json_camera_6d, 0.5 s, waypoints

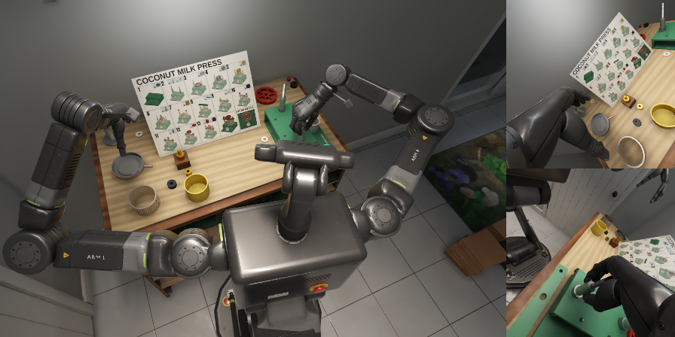R 178 -139 1094, -1 55 83, -91 34 -23, 13, tips 13 33 124, 24 62 125, 7 62 125, -10 40 63, -21 39 56. L -347 -93 846, -2 56 83, 1 83 -56, 96, tips 15 12 123, 21 -106 124, 4 -106 125, -13 -107 122, -28 -104 102. Base. Camera 977, 1 -55 -83
{"right": {"position": [0.178, -0.139, 1.094], "rotation": [0.411, 0.762, -0.499, -0.911, 0.339, -0.233], "gripper": 0.013, "thumb": [0.013, 0.033, 0.124], "index": [0.024, 0.062, 0.125], "middle": [0.007, 0.062, 0.125], "ring": [-0.010, 0.040, 0.063], "little": [-0.021, 0.039, 0.056]}, "left": {"position": [-0.347, -0.093, 0.846], "rotation": [1.000, -0.002, 0.019, 0.012, 0.830, -0.558], "gripper": 0.096, "thumb": [0.015, 0.012, 0.123], "index": [0.021, -0.106, 0.124], "middle": [0.004, -0.106, 0.125], "ring": [-0.013, -0.107, 0.122], "little": [-0.028, -0.104, 0.102]}, "base": [0.000, 0.000, 0.000]}

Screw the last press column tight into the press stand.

{"right": {"position": [0.178, -0.138, 1.092], "rotation": [-0.475, 0.730, -0.491, -0.880, -0.403, 0.251], "gripper": 0.000, "thumb": [0.018, 0.053, 0.117], "index": [0.022, 0.050, 0.121], "middle": [0.006, 0.052, 0.121], "ring": [-0.010, 0.040, 0.058], "little": [-0.021, 0.041, 0.053]}, "left": {"position": [-0.347, -0.092, 0.846], "rotation": [1.000, -0.002, 0.020, 0.012, 0.830, -0.557], "gripper": 0.096, "thumb": [0.015, 0.012, 0.123], "index": [0.021, -0.106, 0.124], "middle": [0.004, -0.106, 0.125], "ring": [-0.013, -0.107, 0.122], "little": [-0.028, -0.104, 0.102]}, "base": [0.000, 0.000, 0.000]}
